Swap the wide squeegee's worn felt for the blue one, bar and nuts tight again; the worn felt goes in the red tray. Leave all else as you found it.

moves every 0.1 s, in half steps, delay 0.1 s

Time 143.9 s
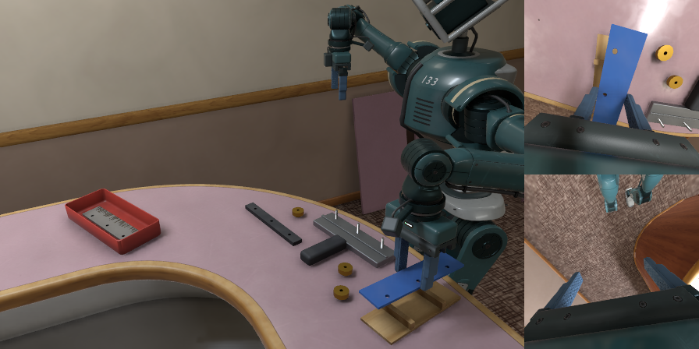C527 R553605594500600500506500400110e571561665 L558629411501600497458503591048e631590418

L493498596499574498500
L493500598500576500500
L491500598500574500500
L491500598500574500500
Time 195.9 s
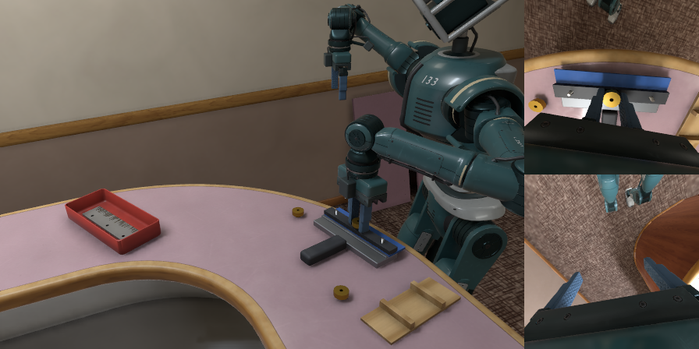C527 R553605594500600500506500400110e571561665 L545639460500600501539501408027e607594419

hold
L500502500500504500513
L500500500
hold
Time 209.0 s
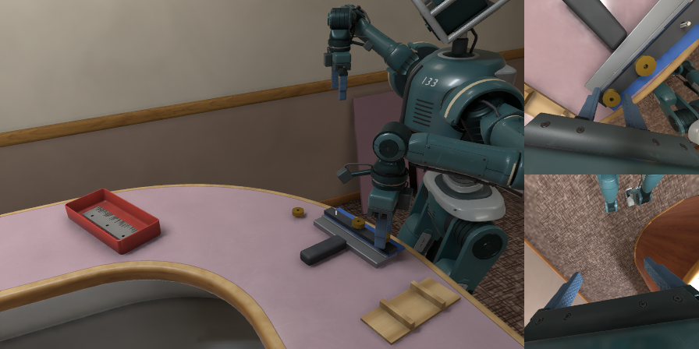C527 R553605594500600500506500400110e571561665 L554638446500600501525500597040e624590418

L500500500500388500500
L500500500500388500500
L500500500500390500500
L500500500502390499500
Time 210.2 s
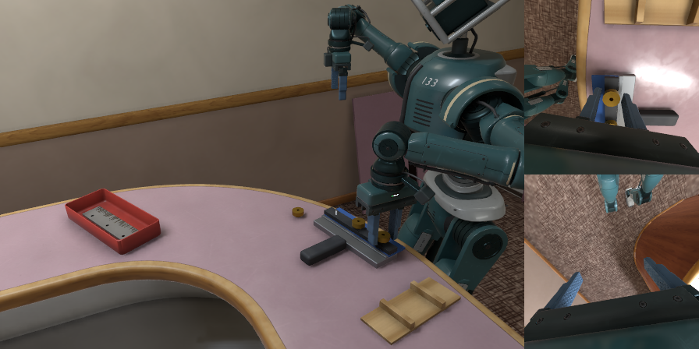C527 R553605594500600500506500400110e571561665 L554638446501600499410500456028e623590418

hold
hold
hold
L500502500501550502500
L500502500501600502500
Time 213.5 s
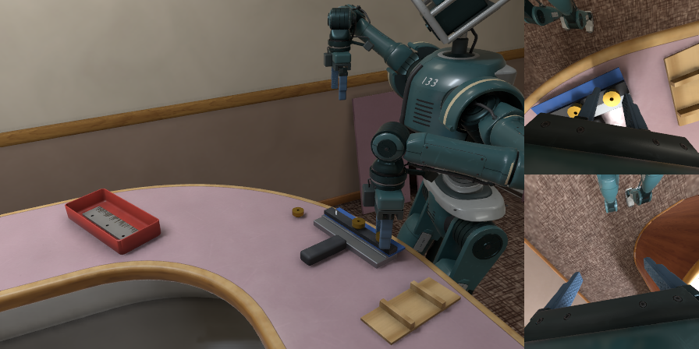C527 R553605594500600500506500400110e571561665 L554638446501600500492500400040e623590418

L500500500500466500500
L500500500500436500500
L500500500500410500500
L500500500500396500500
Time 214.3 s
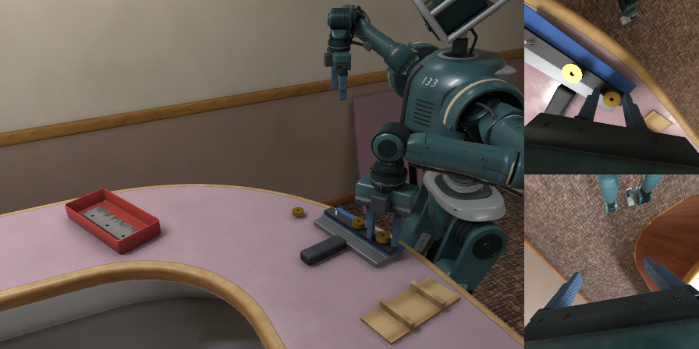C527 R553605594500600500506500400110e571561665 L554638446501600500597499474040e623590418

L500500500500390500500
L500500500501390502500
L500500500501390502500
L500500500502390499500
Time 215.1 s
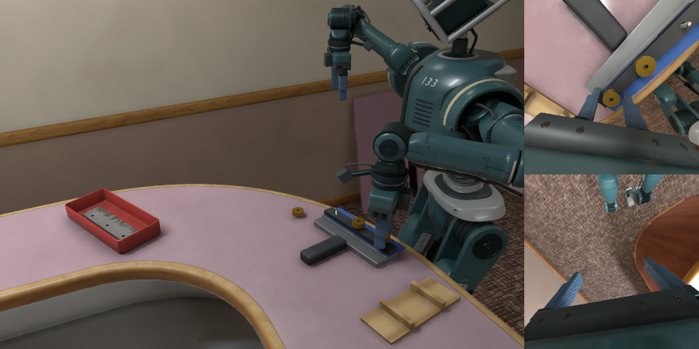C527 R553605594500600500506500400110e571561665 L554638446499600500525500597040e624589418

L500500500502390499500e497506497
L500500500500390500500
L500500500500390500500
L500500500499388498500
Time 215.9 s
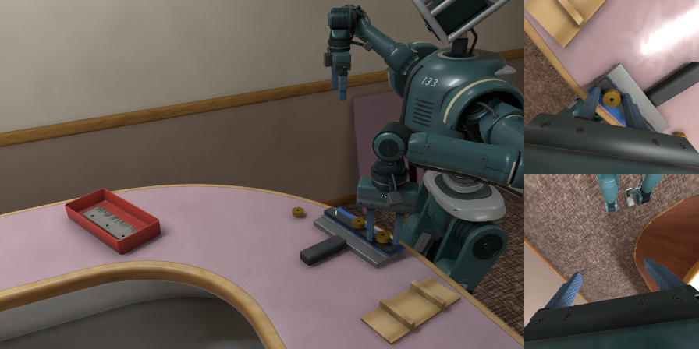C527 R553605594500600500506500400110e571561665 L554638446500600500401500513040e624589418

L500500500500404500500
L500500500500420500484
L500500500500454500500
hold
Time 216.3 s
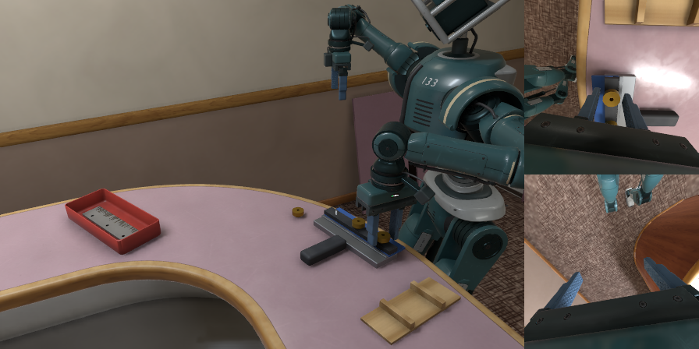C527 R553605594500600500506500400110e571561665 L554638446500600499410500457040e624589418

L500500500502498499500
hold
L500500500500500500500
hold
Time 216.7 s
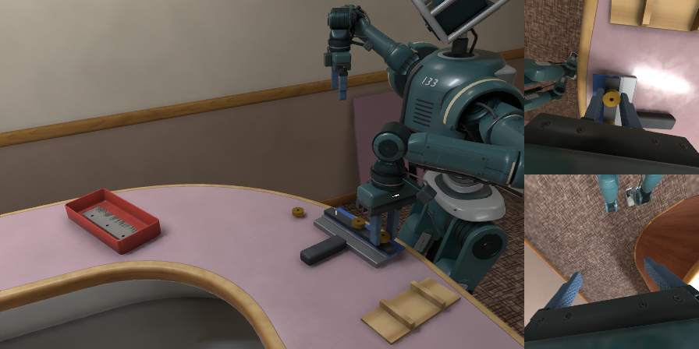C527 R553605594500600500506500400110e571561665 L554638446500600500410500456028e624589418

hold
L500500500500500500495
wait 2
L500500500500550500500
L500500500498600501500
L500500500498616501500
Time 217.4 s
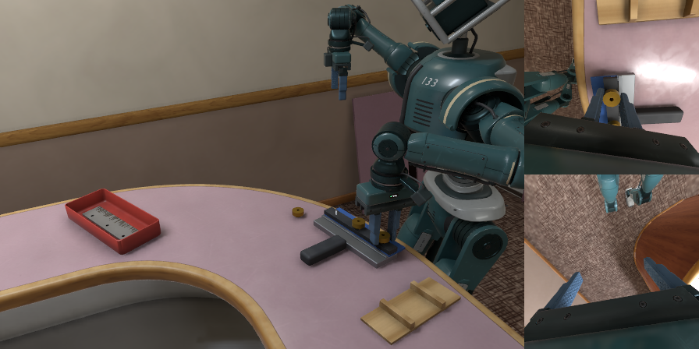C527 R552605594500600500506500400110e571561665 L554638446500600500400500492028e624589418

L500500500500616500500
L500500500500618500500
L500500500500618500500
L500500500501618502500
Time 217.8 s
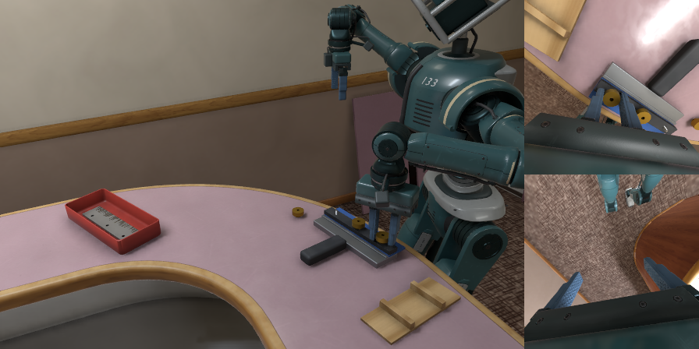C527 R552605594500600500506500400110e571561665 L554638446500600500440500580028e624589418

L500500500501618502500
L500500500498616501500
L500500500498616501500
L500500500500618500500
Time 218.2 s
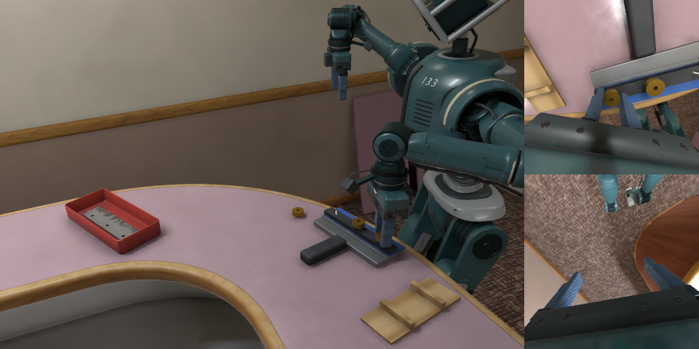C527 R553605594500600500506500400110e571561665 L554638446500600500525500597028e624589418

L500500500500618500500
L500500500500618500500e499506498
L500500500500618500500
L500500500500618500500
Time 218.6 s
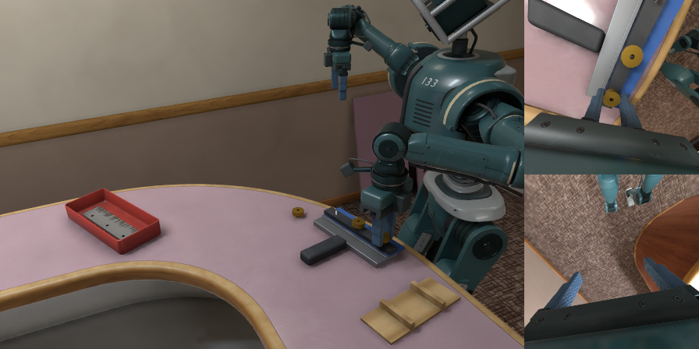C527 R553605594500600500506500400110e571561665 L554638446500600501586499551028e624590418

L500500500500618500500
L500500500501616502500
L500500500501616502500
L500500500498618501500
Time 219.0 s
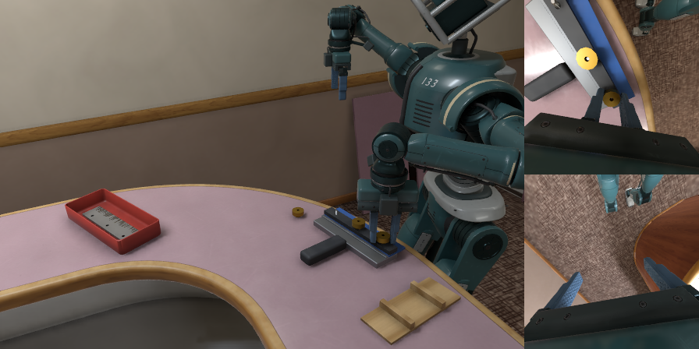C527 R552605594500600500506500400110e571561665 L554638446501600501594500465028e624590418

L500500500498618501500
L500500500500618500500
L500500500500614500500
L500500500500594500500
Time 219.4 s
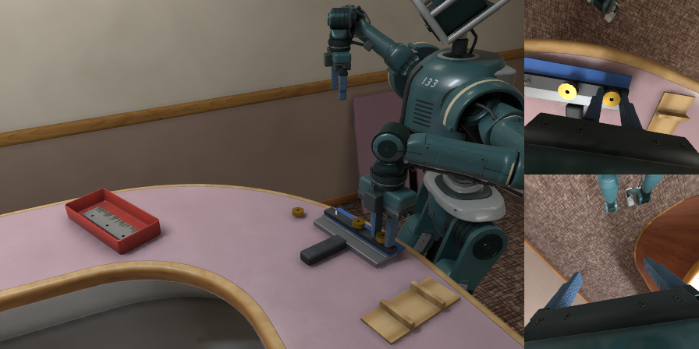C527 R553605594500600500506500400110e571561665 L554638446501600500532500405028e623590418

L500500500500570500500
L500500500500546500500
L500500500500528500512
hold
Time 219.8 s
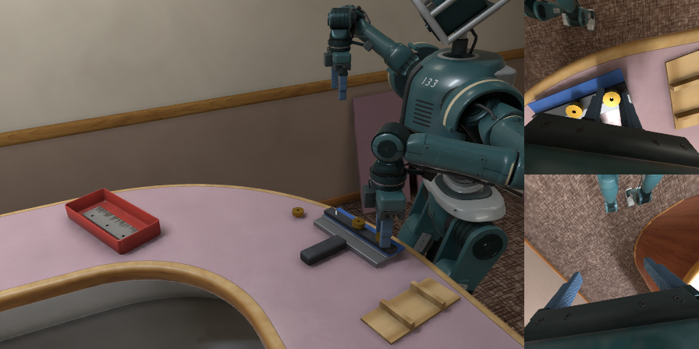C527 R553605594500600500506500400110e571561665 L554638446501600500494500400030e623590418

L500500500500504500500
hold
L500500500500494500500
L500500500500466500500
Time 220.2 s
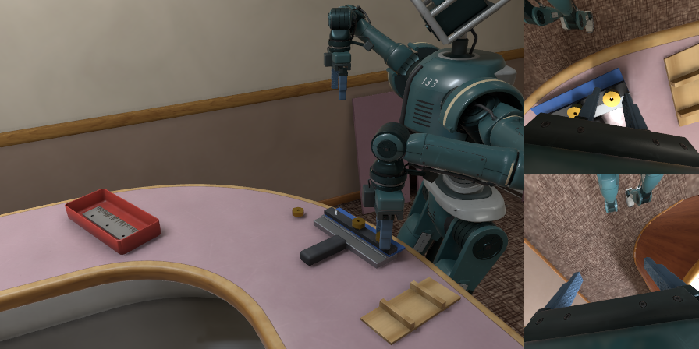C527 R553605594500600500506500400110e571561665 L554638446501600500494500400040e623590418

L500500500500436500500
L500500500500410500500
L500500500500396500500
L500500500500392500500
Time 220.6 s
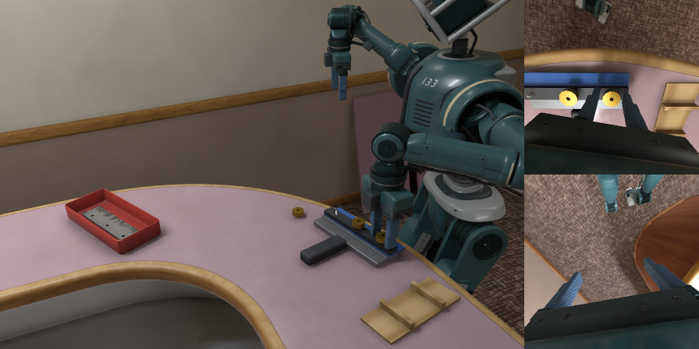C527 R553605594500600500506500400110e571561665 L554638446501600500554500416040e623590418

L500500500500390500500
L500500500500388500500
L500500500500388500500
L500500500502390499500
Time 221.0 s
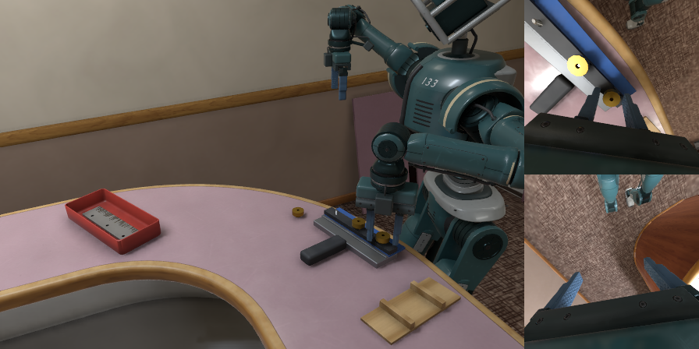C527 R553605594500600500506500400110e571561665 L554638446501600501600499495040e624589418

L500500500502390501500e502504499
L500500500500390500500
L500500500500390500500
L498500501500390500500
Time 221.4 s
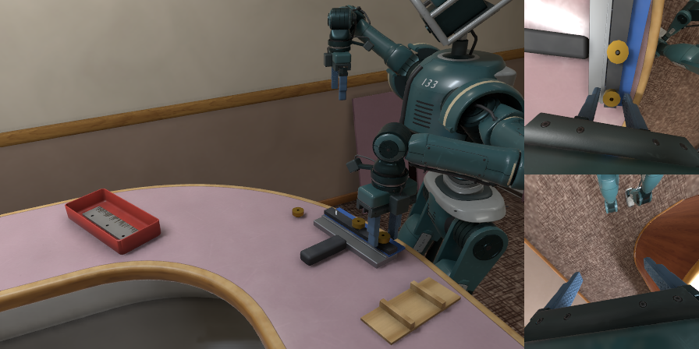C527 R553605594500600500506500400110e571562665 L554638446500600501577500563040e624590418

L500500500500390500500
L500500500500388500500
L500500500500388500500
L500500500502390499500
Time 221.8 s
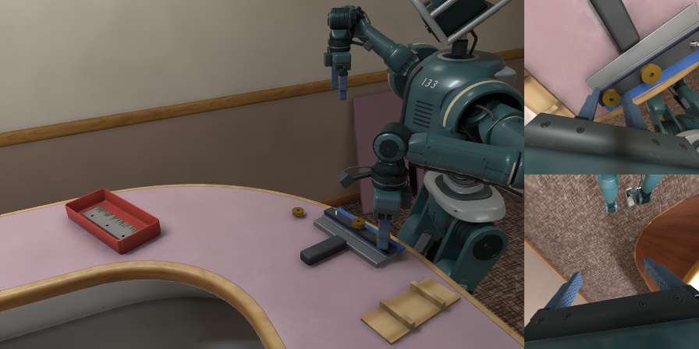C527 R553605594500600500506500400110e571562665 L554638446499600500494500600040e624590418

L500500500502390499500
L500500500500388500500
L500500500500390500500
L500500500500390500500
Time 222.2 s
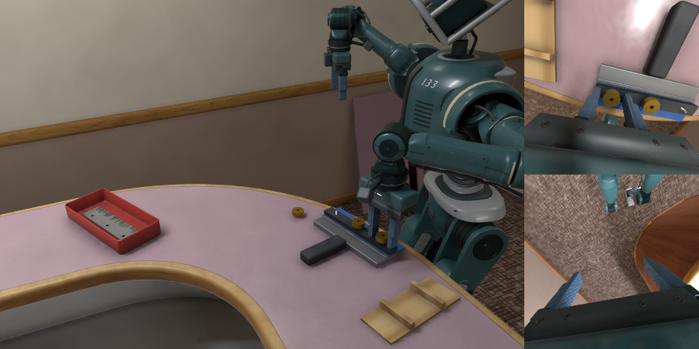C527 R553605594500600500506500400110e571562665 L554638446499600500428500570040e624590418

L500500500502388499500
L500500500502388499500
L500500500500392500500
L500500500499404498500
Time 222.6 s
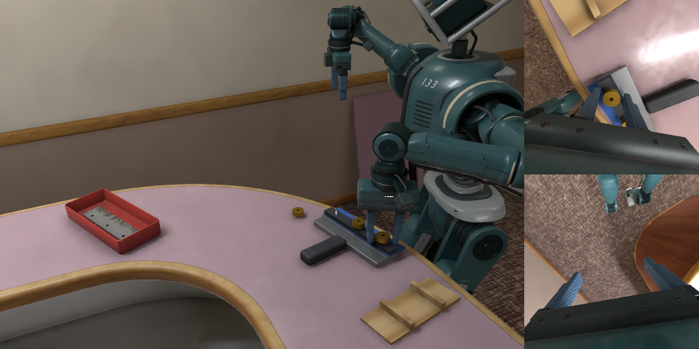C527 R553605594500600500506500400110e571562665 L554638446500600500400500493040e624589418

L500500500502422499484
L500500500500454500500
hold
hold
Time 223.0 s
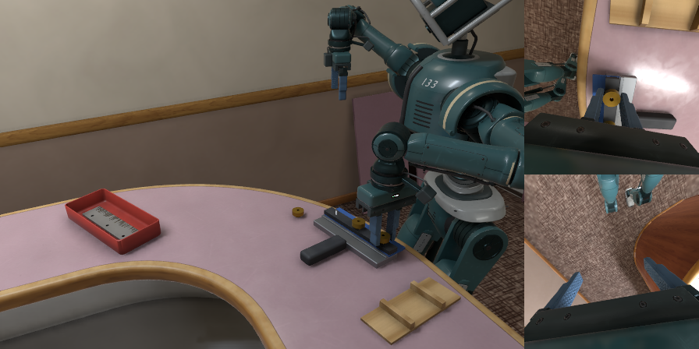C527 R553605594500600500506500400110e571562665 L554638446500600499410500456028e623590418

hold
L500500500500500500495
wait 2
L500500500500550500500
L500500500500600500500
L500500500500616500500
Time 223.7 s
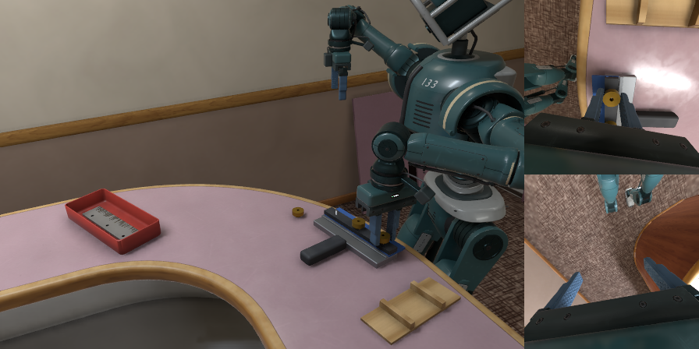C527 R553605594500600500506500400110e571562665 L554638446500600500402500481028e624590418

L500500500500616500500
L500500500500618500500
L500500500500618500500
L500500500500618500500
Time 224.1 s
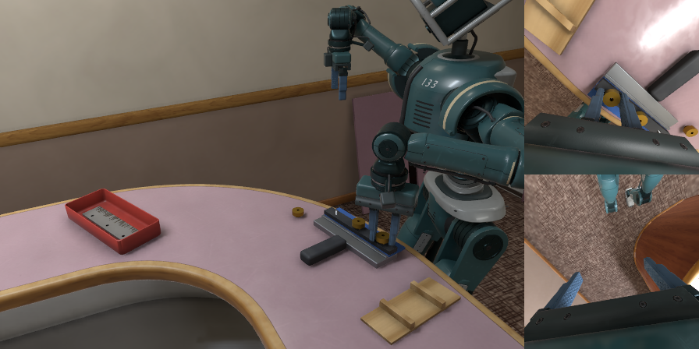C527 R553605594500600500506500400110e571562665 L554638446500600500431500573028e624589418

L500500500498618501500
L500500500499618502500
L500500500500616500500
L500500500500616500500
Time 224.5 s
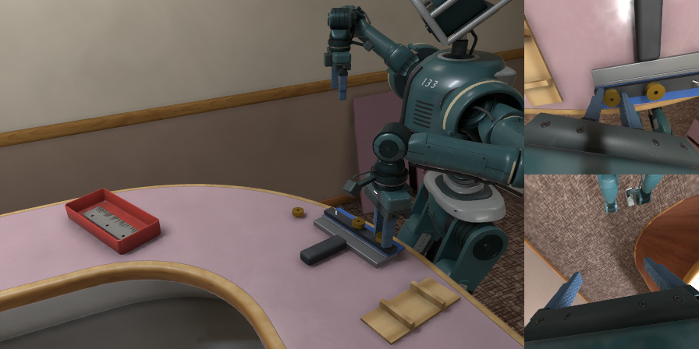C527 R553605594500600500506500400110e571562665 L554638446499600500503500600028e624589418

L500500500500618500500
L500500500500618500500
L500500500500618500500
L500500500500618500500
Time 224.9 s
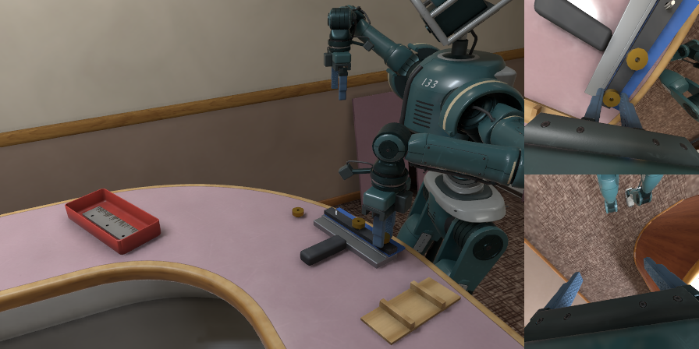C527 R553605594500600500506500400110e571562665 L554638446500600501586499551028e624589418

L500500500499618502500
L500500500499618502500
L500500500500616500500
L500500500500616500500
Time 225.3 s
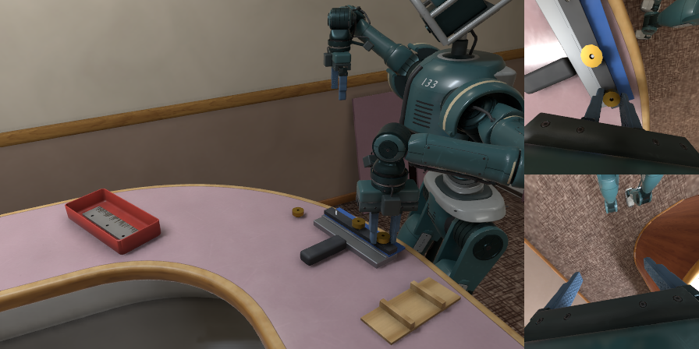C527 R553605594500600500506500400110e571562665 L554638446500600501594500465028e624589418

L500500500500618500500
L500500500500618500500
L500500500498610501500
L500500500498576501500
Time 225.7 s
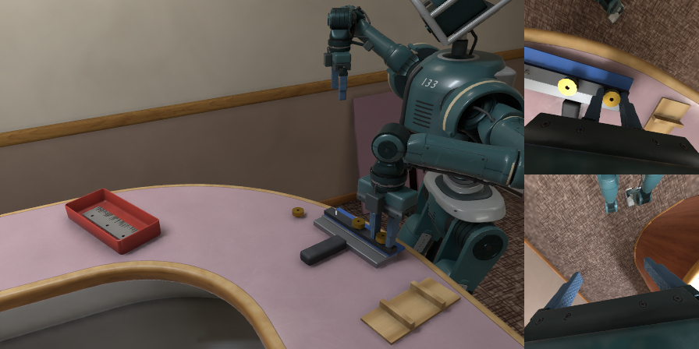C527 R553605594500600500506500400110e571562665 L554638446501600500534500406028e623589418

L500500500500540500500
L500500500500524500500
L500500500500520500500
L500500500500520500500
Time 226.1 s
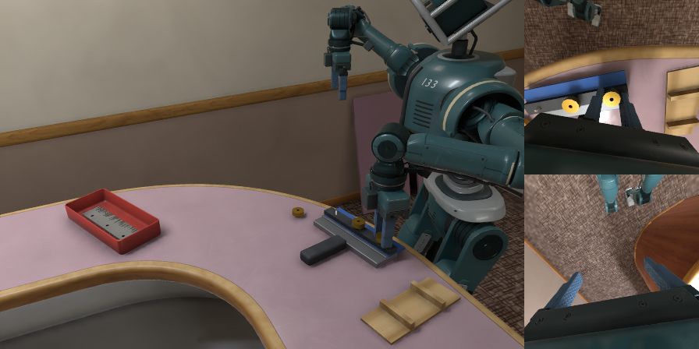C527 R553605594500600500506500400110e571562665 L554638446501600500510500400028e623589418

L500500500500520500500
L500500500500520500500
L500500500500520500512
L500500500500512500500
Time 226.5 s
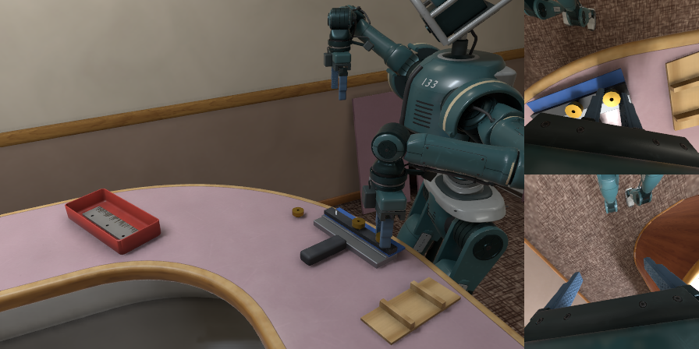C527 R553605594500600500506500400110e571562665 L554638446501600500494500400032e623589418

hold
hold
L500500500500494500500
L500500500500468500500
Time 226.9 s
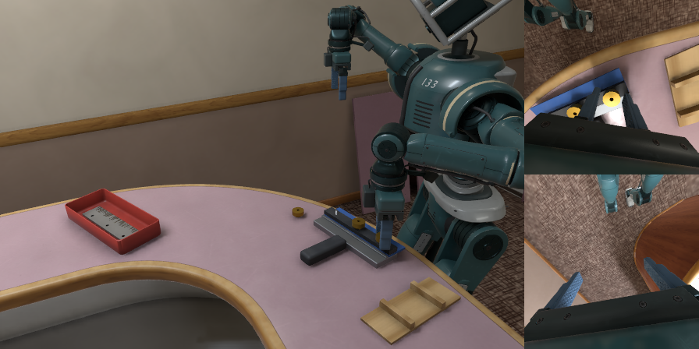C527 R553605594500600500506500400110e571562665 L554638446501600500493500400040e623589418

L500500500500436500500
L500500500500410500500
L500500500500396500500
L500500500500392500500
